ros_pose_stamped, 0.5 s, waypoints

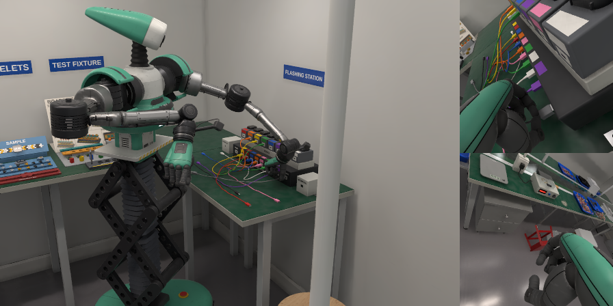R 376 -359 251, 0 0 -100, 26 -97 0, 8, tips 18 30 107, 18 64 108, 6 44 74, -10 40 66, -21 39 60. L 466 324 30, 2 7 -100, 78 -63 -2, 0, tips 17 -40 106, 19 -53 108, 6 -45 63, -10 -43 56, -22 -42 51. Base. Camera 935 -1410 763, -35 88 -32, 93 37 0
right_pose: {position: {x: 0.3764, y: -0.3591, z: 0.2508}, orientation: {x: 0.991, y: 0.132, z: 0.000, w: 0.001}}
right_gripper: {position: 0.0084}
right_thumb: {thumb_x: 0.0176, thumb_y: 0.0303, thumb_z: 0.1066}
right_index: {index_x: 0.0176, index_y: 0.0637, index_z: 0.1080}
right_middle: {middle_x: 0.0065, middle_y: 0.0436, middle_z: 0.0742}
right_ring: {ring_x: -0.0099, ring_y: 0.0401, ring_z: 0.0664}
right_little: {little_x: -0.0211, little_y: 0.0394, little_z: 0.0599}
left_pose: {position: {x: 0.4659, y: 0.3236, z: 0.0298}, orientation: {x: -0.901, y: -0.432, z: -0.024, w: 0.025}}
left_gripper: {position: 0.0000}
left_thumb: {thumb_x: 0.0170, thumb_y: -0.0399, thumb_z: 0.1062}
left_index: {index_x: 0.0188, index_y: -0.0534, index_z: 0.1083}
left_middle: {middle_x: 0.0065, middle_y: -0.0448, middle_z: 0.0627}
left_ring: {ring_x: -0.0098, ring_y: -0.0427, ring_z: 0.0562}
left_little: {little_x: -0.0220, little_y: -0.0418, little_z: 0.0508}
base: {forward: 0.0000, left: 0.0000, turn_left: 0.000}

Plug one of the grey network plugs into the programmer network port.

right_pose: {position: {x: 0.3767, y: -0.3587, z: 0.2508}, orientation: {x: 0.991, y: 0.132, z: -0.001, w: 0.001}}
right_gripper: {position: 0.0083}
right_thumb: {thumb_x: 0.0175, thumb_y: 0.0302, thumb_z: 0.1066}
right_index: {index_x: 0.0174, index_y: 0.0634, index_z: 0.1079}
right_middle: {middle_x: 0.0065, middle_y: 0.0437, middle_z: 0.0744}
right_little: {little_x: -0.0208, little_y: 0.0394, little_z: 0.0600}
left_pose: {position: {x: 0.4741, y: 0.3320, z: 0.0303}, orientation: {x: -0.901, y: -0.432, z: -0.024, w: 0.025}}
left_gripper: {position: 0.0002}
left_thumb: {thumb_x: 0.0210, thumb_y: -0.0627, thumb_z: 0.0892}
left_index: {index_x: 0.0238, index_y: -0.0314, index_z: 0.0902}
left_middle: {middle_x: 0.0065, middle_y: -0.0443, middle_z: 0.0630}
left_ring: {ring_x: -0.0099, ring_y: -0.0425, ring_z: 0.0569}
left_little: {little_x: -0.0216, little_y: -0.0419, little_z: 0.0515}
base: {forward: 0.0000, left: 0.0001, turn_left: 0.000}
